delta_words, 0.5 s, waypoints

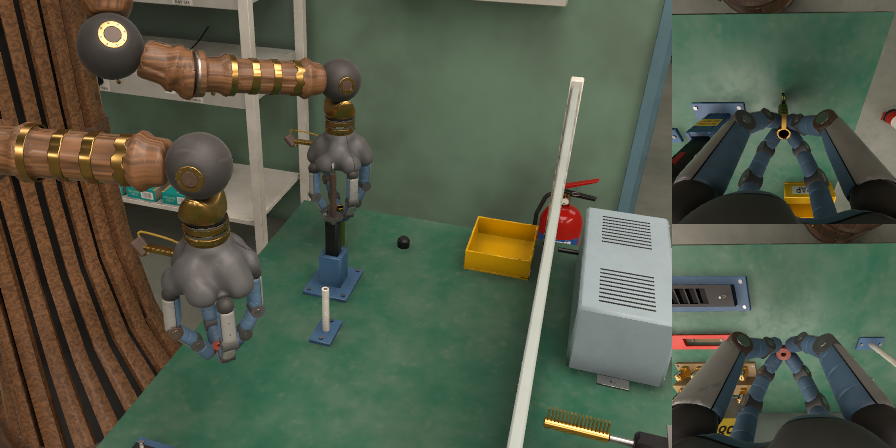R -170 641 761, 0 100 0, 91 0 42, 14, tips 0 -17 178, 17 -1 178, 0 16 178, -17 0 178. L 5 701 1264, 0 100 0, -42 0 91, 12, tips 0 16 178, 16 0 178, 1 -16 178, -16 0 179. Camera 1550, 0 50 86, 100 1 0

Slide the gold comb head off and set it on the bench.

R right 0 close 14t500517490i474502483m499476485r526497483 L left 1 down 6 tipaway 0 close 12t500485491i478500486m500522486r523500485
